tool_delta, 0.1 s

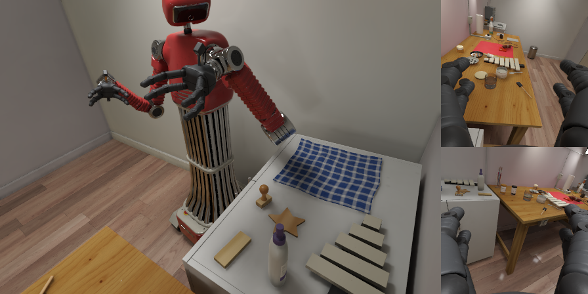R -526 392 1032, 39 7 -92, -89 -22 -39, 126, tips 18 -74 147, 18 74 147, -18 74 147, -18 -74 147. L -146 221 551, -63 11 -77, -77 -17 61, 118, tips 18 67 147, 18 -66 147, -18 -66 147, -18 67 147. Camera 646, -5 55 83, 100 9 0

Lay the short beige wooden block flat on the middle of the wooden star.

R500500500 L465475508500489503483t500491500i500510500m500510500r500490500
